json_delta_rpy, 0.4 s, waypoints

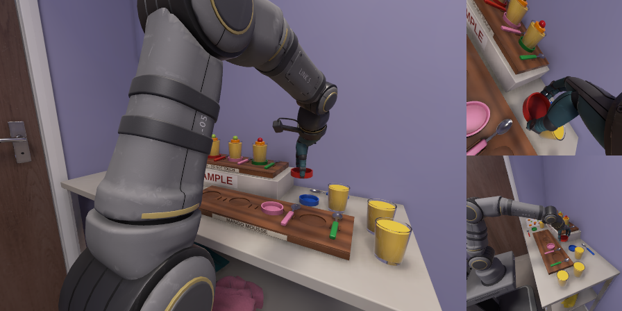R 539 -18 121, 1 0 -100, 96 29 1, 52, tips 13 6 105, 20 71 105, 6 72 105. Base. Camera -40 -154 283, 83 51 -21, 52 -85 0

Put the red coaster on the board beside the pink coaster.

{"arm": {"position": {"x": -58.8, "y": 123.0, "z": -19.2}, "rotation": {"roll": 0.1, "pitch": 0.2, "yaw": 11.4}, "grip": 0.46, "thumb": {"thumb_x": 0.1, "thumb_y": 7.8, "thumb_z": -0.1}, "index": {"index_x": -0.5, "index_y": -5.6, "index_z": -0.1}, "middle": {"middle_x": 0.0, "middle_y": -1.8, "middle_z": 0.4}}}
